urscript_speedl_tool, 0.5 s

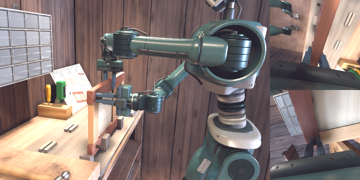R -124 244 823, -98 0 20, 0 100 1, 12. L -107 244 1020, 0 100 0, -98 0 21, 24. Base. Camera 1279, 1 24 97, 100 -5 0

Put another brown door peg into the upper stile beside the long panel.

speedl(in_tool([0.000, 0.000, -0.003, 0.00, 0.00, 0.00]), a=5) # right
rq_move(185) # right
speedl(in_tool([0.000, 0.000, 0.000, 0.00, 0.00, 0.00]), a=5) # left
rq_move(254) # left
set_base([0.000, 0.000, 0.000])
